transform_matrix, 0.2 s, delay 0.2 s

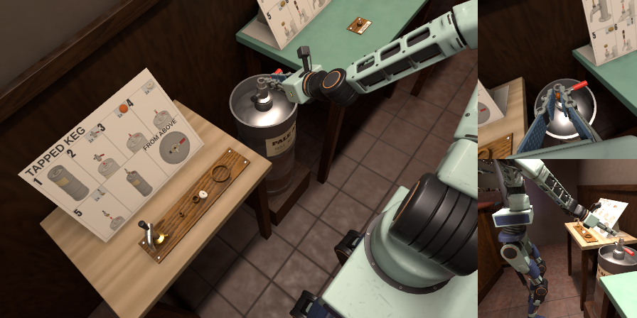R 547 -261 158, 82 -15 -55, -18 -98 0, 13. Base. Camera 103 259 894, 41 -30 -86, -74 -66 -12
matrix: 0.540 -0.176 0.823 0.547 -0.095 -0.984 -0.148 -0.261 0.836 0.002 -0.549 0.158; gripper: 0.013
base: 0.000 0.000 0.000

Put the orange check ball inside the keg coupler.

matrix: 0.540 -0.176 0.823 0.562 -0.095 -0.984 -0.149 -0.263 0.836 0.002 -0.548 0.158; gripper: 0.010
